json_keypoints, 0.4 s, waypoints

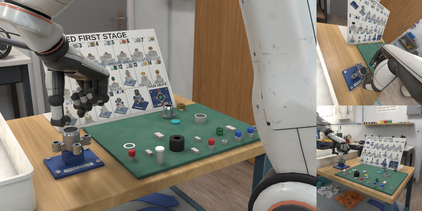R 612 42 113, 1 0 -100, 50 -87 0, 20, tips 24 38 155, 24 96 157, 9 62 105, -14 57 94, -30 55 85. Base. Camera -97 340 406, 75 -57 -32, -61 -79 0
{"arm": {"points": [611.1, 41.7, 233.0, 602.0, 59.5, 113.0, 621.8, 25.0, 113.0], "thumb": [23.7, 37.7, 154.5], "index": [23.8, 96.0, 156.6], "middle": [9.2, 61.5, 105.2], "ring": [-13.9, 57.0, 93.8], "little": [-30.2, 55.3, 84.7]}, "base": [0.0, 0.0, 0.000]}

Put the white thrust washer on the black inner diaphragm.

{"arm": {"points": [596.1, -91.7, 164.7, 587.4, -74.2, 44.6, 606.7, -109.0, 44.8], "thumb": [23.6, 37.7, 154.6], "index": [23.6, 95.8, 156.6], "middle": [9.2, 61.6, 105.4], "ring": [-14.0, 57.8, 93.7], "little": [-29.9, 55.3, 84.7]}, "base": [-0.1, -0.2, 0.000]}
